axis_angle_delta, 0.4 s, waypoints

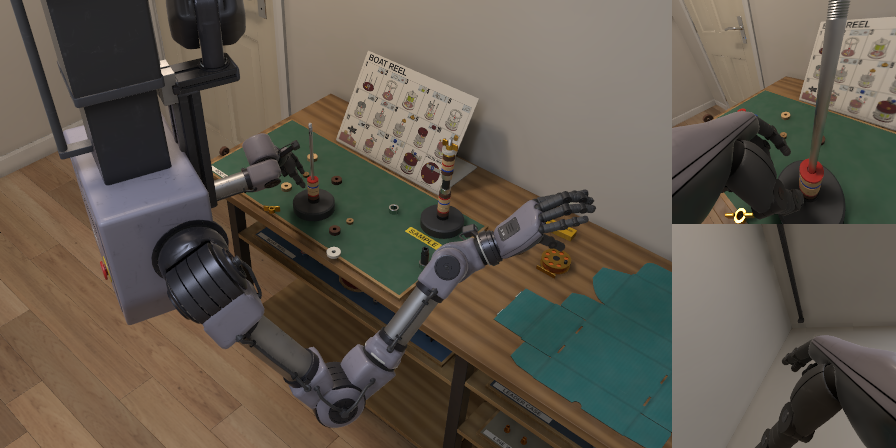R 685 -318 495, 92 -36 -18, 16 -9 98, 96, tips 15 -12 123, 26 105 124, 5 106 125, -16 106 122, -40 102 103. L 492 481 122, 45 -20 -87, -27 -96 7, 29, tips 15 -16 125, 23 -77 126, 5 -43 74, -11 -40 66, -27 -38 59. Base. Camera -125 -1034 1369, 33 68 -66, 90 -44 -1

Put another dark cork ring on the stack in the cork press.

right position: 0.0 0.0 0.0; index: 0.0 0.0 0.0; ring: 0.0 0.0 0.0
left position: -3.2 -2.7 -0.9; rotation: 0.22 0.09 -0.97 2.0; gripper: 2.9; thumb: 0.0 0.0 0.0; index: 0.0 0.0 0.0; ring: 0.0 0.0 0.0; little: 0.0 0.0 0.0
base: 0.0 0.0 0.0
